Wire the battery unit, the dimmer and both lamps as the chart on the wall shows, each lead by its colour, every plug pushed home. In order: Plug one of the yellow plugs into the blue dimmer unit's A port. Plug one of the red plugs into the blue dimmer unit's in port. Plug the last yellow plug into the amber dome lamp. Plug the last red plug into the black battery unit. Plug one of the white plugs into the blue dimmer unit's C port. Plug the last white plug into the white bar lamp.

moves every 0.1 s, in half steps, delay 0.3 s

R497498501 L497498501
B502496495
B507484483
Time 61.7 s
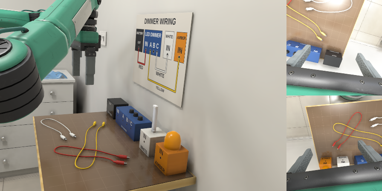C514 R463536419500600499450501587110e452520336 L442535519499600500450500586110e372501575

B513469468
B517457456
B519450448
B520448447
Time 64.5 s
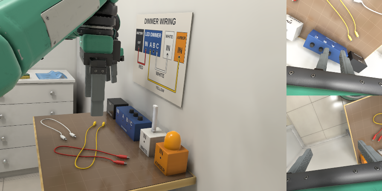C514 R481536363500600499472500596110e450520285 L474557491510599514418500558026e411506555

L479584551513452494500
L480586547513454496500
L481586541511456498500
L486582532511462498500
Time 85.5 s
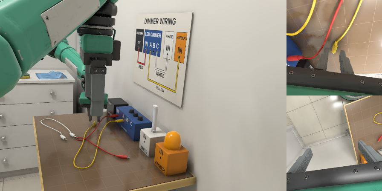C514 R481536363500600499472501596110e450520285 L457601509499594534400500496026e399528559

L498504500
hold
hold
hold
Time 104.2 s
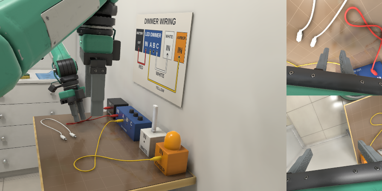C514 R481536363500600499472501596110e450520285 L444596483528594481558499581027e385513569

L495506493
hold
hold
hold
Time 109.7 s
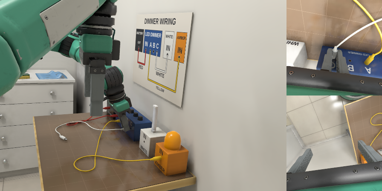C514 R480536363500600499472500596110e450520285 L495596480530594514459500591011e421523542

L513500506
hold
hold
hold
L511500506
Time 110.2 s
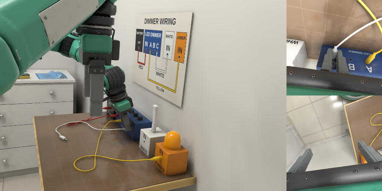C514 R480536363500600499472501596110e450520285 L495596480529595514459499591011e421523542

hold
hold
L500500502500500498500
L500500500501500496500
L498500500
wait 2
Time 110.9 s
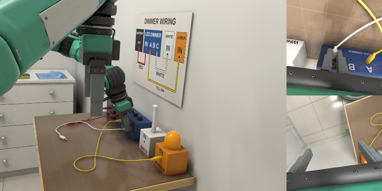C514 R481536363500600499472500596110e450520285 L495596480530594514458499591011e421523542

L498500500498500500516
hold
hold
hold
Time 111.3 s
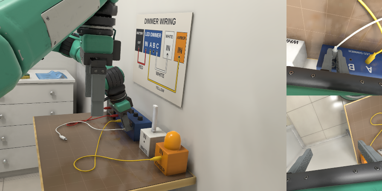C514 R481536363500600499472501596110e450520285 L495596480531594514458500591011e421523542

L494490499
L488480498
L477472494500504500500
L461472489500512500500
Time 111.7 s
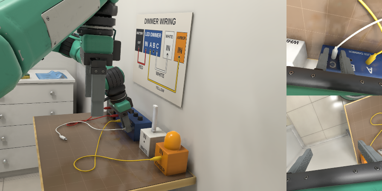C514 R481536363500600499472500596110e450520285 L495596479531594514458500591027e421523542

L440478486500526498500
L418492482500542498500
L401504483500552500500
L397508483500556500500
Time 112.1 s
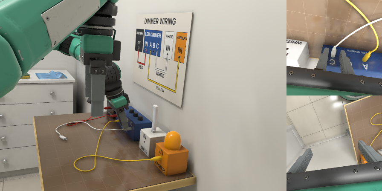C514 R481536363500600499472500596110e450520285 L487591477532594511467500594027e418520546

L397508483500556500500
L397510483500554500500
L399512485500554500500
L397514487500554500500
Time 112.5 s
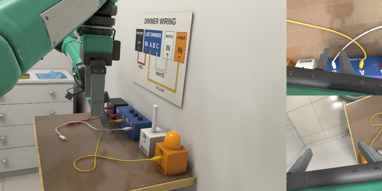C514 R481536363500600499472500596110e450520285 L469592474535594499501500600027e407519556

L403516486500554500500
L411520487500550500500
L431522490500540500500
L454522494500526502500e486498510
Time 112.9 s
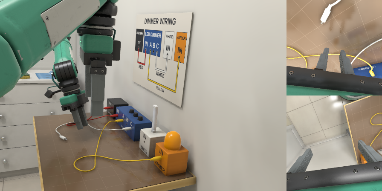C514 R481536363500600499472500596110e450520285 L446595470531594485545500590027e397519562

L478516496500514502500
L492506499
hold
hold
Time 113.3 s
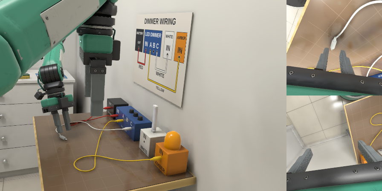C514 R481536363500600499472501596110e450520285 L435599468527594478563500578027e393519564

hold
L498506500
L498512500
L498520500500502500500
L500524502
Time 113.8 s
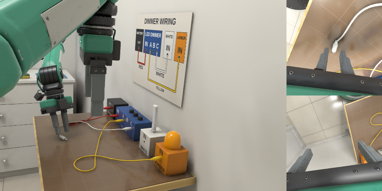C514 R481536363500600499472501596110e450520285 L435600468527594478563500578027e393519564

L500520502
L498512500
hold
hold
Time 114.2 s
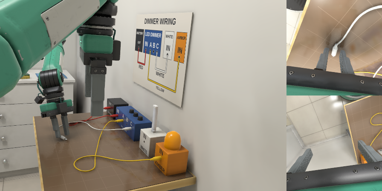C514 R481536363500600499472501596110e450520285 L435604469526594478564500577027e393522564

L498500500
L498500500500500500474
hold
hold
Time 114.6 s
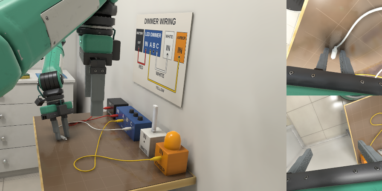C514 R481536363500600499472501596110e450520285 L435605468527594478564500577027e393522564

hold
L498498500
L498488500
L500476498500498500500
L511464496500492500500
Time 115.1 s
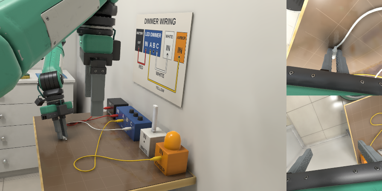C514 R481536363500600499472501596110e450520285 L435605468526594478564500577011e393522564

L526460488500484500500
L557466477500472500500
L583478467500460500500
L595486463500454500500
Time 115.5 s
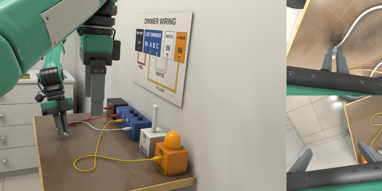C514 R481536363500600499472501596110e450520285 L438599467528594480559500581011e396520563

L597490464500454500500
L597490464500454498500e574512434
L597492466500454498500e571508431
L597494466500454498500e565510428
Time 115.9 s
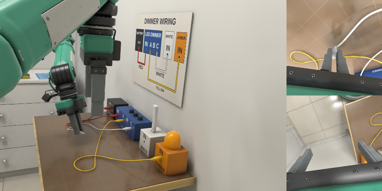C514 R481536363500600499472501596110e450520285 L457595460532594489531500595011e411523552

L599496468500454500500e560516423
L598498470500454498500
L598500474498454498500
L593502477498456498500
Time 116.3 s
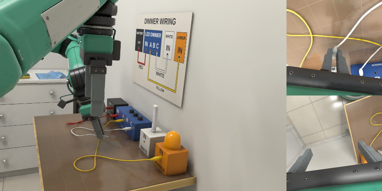C514 R481536363500600499472501596110e450520285 L479595453534594501497500600011e425525536

L584504486500462500500
L560504494500472498500
L536504502500482498500
hold
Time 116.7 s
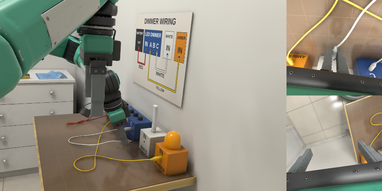C514 R481536363500600499472501596110e450520285 L499595447532594511466500594011e434527520

L503498505
hold
L498498502
L498498502
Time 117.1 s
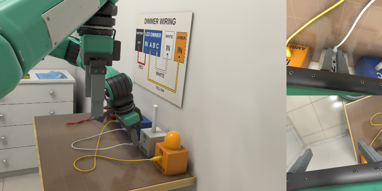C514 R481536363500600499472501596110e450520285 L504596448531594514459500591011e436528517

L503498509
L508498515
L513498518
L520498516
L522498512
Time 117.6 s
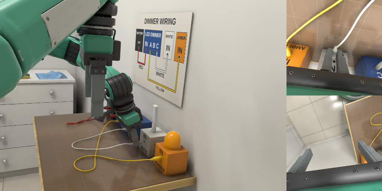C514 R481536363500600499472500596110e450520285 L504596449531594514459500591011e436528517

L522498512
L520500512
hold
L515498509
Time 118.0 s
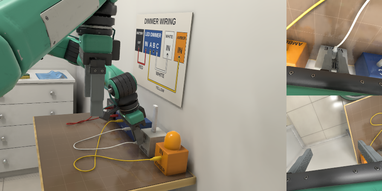C514 R480535363500600499472501596110e450520285 L508596451530594514459500591011e436527517

hold
L513500508
hold
hold
L500500502500500498500
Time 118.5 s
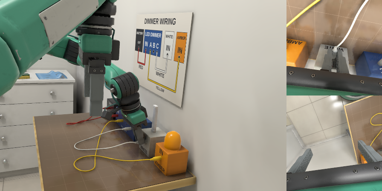C514 R480536363500600499472500596110e450520285 L508596451530595514459500591011e436527516

L498500502501500496500
L496498499
L496498499
hold
hold
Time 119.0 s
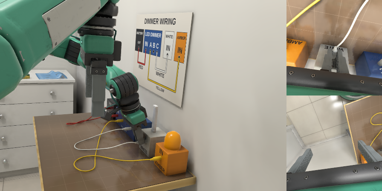C514 R481536363500600499472500596110e450520285 L508596451531594514459500591011e436527517

L496498499
hold
L496498499500500500515
hold
hold
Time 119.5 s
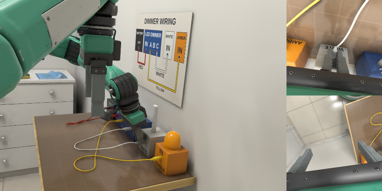C514 R481536363500600499472500596110e450520285 L508596451531594514459500591011e436527517

hold
L498496502
L492488501
L484474497
L471458491500498498500
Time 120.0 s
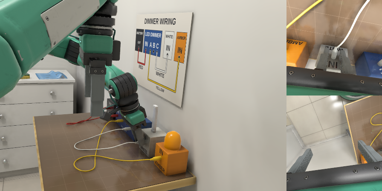C514 R481536363500600499472500596110e450520285 L508596451531594514459500591026e436527517

L457446489501496496500
L435436491503494492500
L416432494506494489530
L405432496506492489500
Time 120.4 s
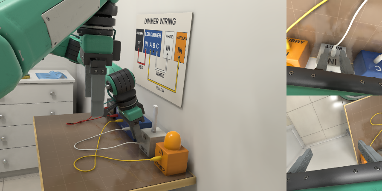C514 R481536363500600499472500596110e450520285 L502588449532593515458500591026e436524519

L403434500506492489500
L405434500506492489500
L404436502508492489500
L409440501508492489500e511444496
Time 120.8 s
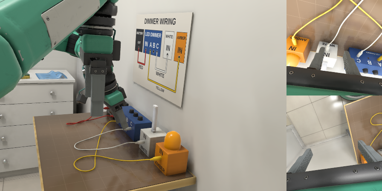C514 R481536363500600499472500596110e450520285 L486576448538590519453501588056e434518525

L419448500508492491500e516414487
L439460502505494495500e515410486
L461474503503496496500e508432491
Re502504500 L479490503e505464493
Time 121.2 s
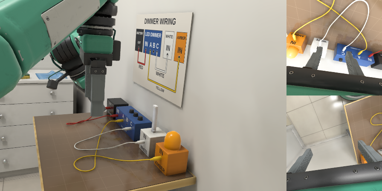C514 R481536363500600499472501596110e450521285 L468563448545585526449501586056e436506525

hold
hold
hold
hold
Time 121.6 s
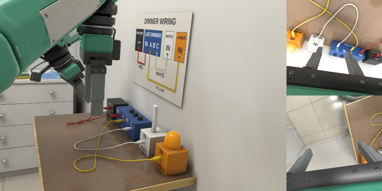C514 R481536363500600499472500596110e450520285 L461559448547584528447501585056e437497524

hold
hold
hold
L498498502
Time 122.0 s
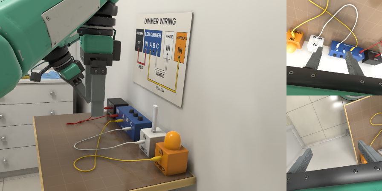C514 R481536363500600499472500596110e450520285 L461559448546584529447500585056e437496524

hold
hold
hold
hold
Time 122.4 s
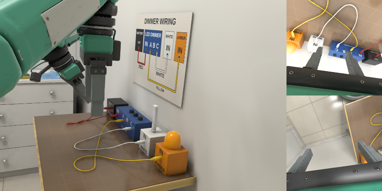C514 R481536363500600499472500596110e450520285 L461559448546584529447500585056e437496524

hold
hold
hold
hold
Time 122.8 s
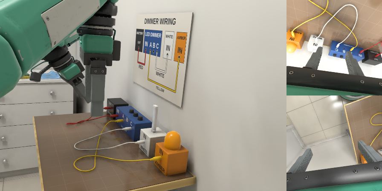C514 R481536363500600499472501596110e450520285 L461558448546584528447500585056e437496524

done
